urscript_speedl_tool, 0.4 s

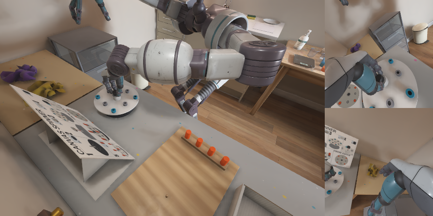R -330 245 830, 0 100 0, -88 0 -48, 119, tips 21 -14 152, 30 130 154, 6 130 155. L -209 499 582, 0 100 -1, 76 0 -65, 23, tips 22 -36 153, 34 -79 155, 9 -80 154. Camera 1405, 4 72 69, 100 -6 0

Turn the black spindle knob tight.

speedl(in_tool([0.000, 0.000, 0.000, 0.00, 0.00, 0.00]), a=5) # right
rq_move(0) # right
set_thumb([0.000, 0.000, 0.000]) # right
set_index([0.000, 0.000, 0.000]) # right
set_middle([0.000, 0.000, 0.000]) # right
speedl(in_tool([-0.003, -0.001, 0.000, -0.01, 0.00, 1.73]), a=5) # left
rq_move(240) # left
set_thumb([-0.001, 0.010, 0.004]) # left
set_index([0.001, -0.005, 0.001]) # left
set_middle([-0.001, -0.005, 0.001]) # left
